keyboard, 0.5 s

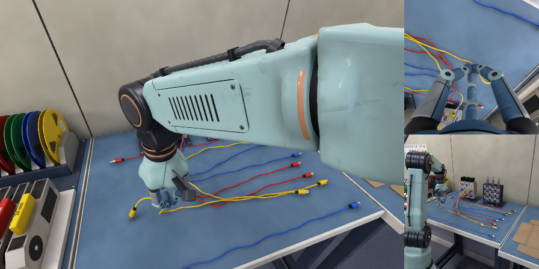R -75 398 267, 0 100 -1, -99 0 -12, 0, tips 0 -7 148, 5 3 147, -8 6 148. Base. Head -18 38. Camera 488, 0 62 79, 100 0 0

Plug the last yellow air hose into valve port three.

> d28 f36 w4 q4 z6
